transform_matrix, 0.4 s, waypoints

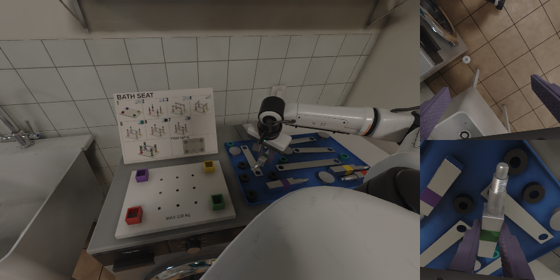R 303 -551 78, 6 -35 -93, 100 1 6, 27. L 400 240 286, 0 0 -100, -48 88 0, 128. Base. Head -46 37. Camera 130 -62 521, 56 -57 -60, -72 -70 0
right matrix: 0.016 0.998 0.058 0.303 0.935 0.006 -0.354 -0.551 -0.354 0.060 -0.933 0.078; gripper: 0.027
left matrix: -0.876 -0.482 -0.001 0.400 -0.482 0.876 -0.002 0.240 0.002 -0.001 -1.000 0.286; gripper: 0.128
base: 0.000 0.000 0.000
head: -0.799 0.648

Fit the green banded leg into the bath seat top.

right matrix: 0.177 0.983 0.049 0.307 0.984 -0.179 0.026 -0.482 0.035 0.043 -0.998 0.107; gripper: 0.000
left matrix: -0.876 -0.482 -0.001 0.400 -0.482 0.876 -0.002 0.240 0.002 -0.002 -1.000 0.285
